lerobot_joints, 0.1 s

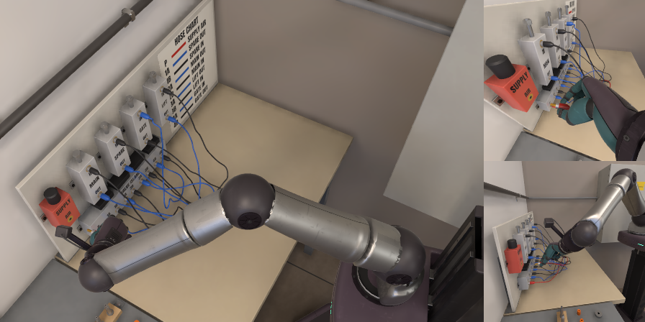R joints -12 60 14 62 111 -72 -12, 738 53 212, 60 -15 -78, -24 -97 0, 2, tips 15 35 124, 16 59 125, 7 45 63, -10 43 57, -22 42 51. Torso joints 789. Base. Camera 245 507 1280, 16 -57 -80, -96 -27 0
{"j1.pos": -11.9, "j2.pos": 59.6, "j3.pos": 14.1, "j4.pos": 62.0, "j5.pos": 110.8, "j6.pos": -72.2, "j7.pos": -12.3, "grip.pos": 2, "thumb_x.pos": 14.7, "thumb_y.pos": 35.0, "thumb_z.pos": 124.2, "index_x.pos": 15.7, "index_y.pos": 59.2, "index_z.pos": 125.2, "middle_x.pos": 6.6, "middle_y.pos": 45.1, "middle_z.pos": 63.2, "ring_x.pos": -9.8, "ring_y.pos": 42.7, "ring_z.pos": 56.7, "little_x.pos": -22.0, "little_y.pos": 42.1, "little_z.pos": 51.0, "t1.pos": 788.9, "forward.pos": 0.0, "left.pos": 0.0, "turn_left.pos": 0.0}

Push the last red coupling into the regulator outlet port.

{"j1.pos": -11.6, "j2.pos": 67.6, "j3.pos": 15.3, "j4.pos": 43.5, "j5.pos": 114.0, "j6.pos": -78.6, "j7.pos": -23.2, "grip.pos": 0, "thumb_x.pos": 16.7, "thumb_y.pos": 48.0, "thumb_z.pos": 120.2, "index_x.pos": 17.7, "index_y.pos": 46.2, "index_z.pos": 121.2, "middle_x.pos": 6.6, "middle_y.pos": 45.1, "middle_z.pos": 63.4, "ring_x.pos": -9.8, "ring_y.pos": 42.6, "ring_z.pos": 55.5, "little_x.pos": -21.6, "little_y.pos": 42.1, "little_z.pos": 50.9, "t1.pos": 789.0, "forward.pos": -0.1, "left.pos": 0.0, "turn_left.pos": 0.0}
